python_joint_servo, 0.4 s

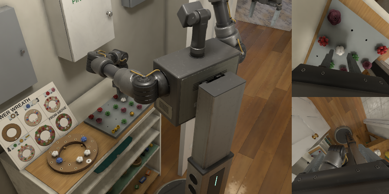R joints 158 -14 34 119 76 93 -161, 30 -373 1486, 2 11 -99, -100 -7 -3, 110. L joints 86 12 -110 78 -69 1 107, 557 121 920, -1 0 -100, -77 -64 0, 43. Torso joints 840. Base. Camera -736 764 2031, 67 -42 -62, -55 -83 -3
right.servo_j([2.761, -0.246, 0.590, 2.085, 1.334, 1.629, -2.814])
right.gripper.move(0.110)
left.servo_j([1.504, 0.205, -1.921, 1.365, -1.203, 0.013, 1.869])
left.gripper.move(0.043)
torso.move(0.840)
base.move(0.000, 0.000, 0.000)

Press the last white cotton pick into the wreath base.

right.servo_j([2.761, -0.247, 0.590, 2.085, 1.334, 1.630, -2.813])
left.servo_j([1.500, 0.205, -1.922, 1.362, -1.198, 0.007, 1.866])
